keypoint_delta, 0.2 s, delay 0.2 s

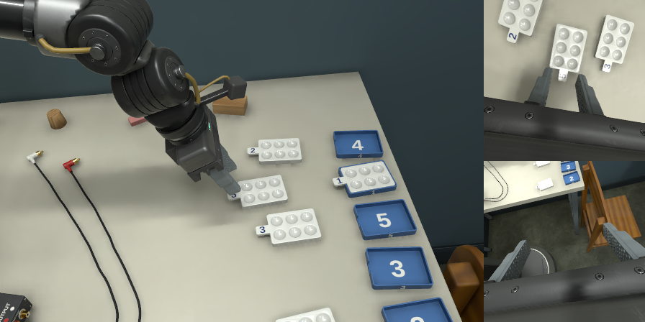R 149 253 -198, -2 68 73, 100 -3 5, 110. L -53 508 455, 39 92 6, 15 0 -99, 36. Camera 1414, -5 72 69, 100 7 0

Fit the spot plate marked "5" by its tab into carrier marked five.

R501500500 L495534497498501501497501501
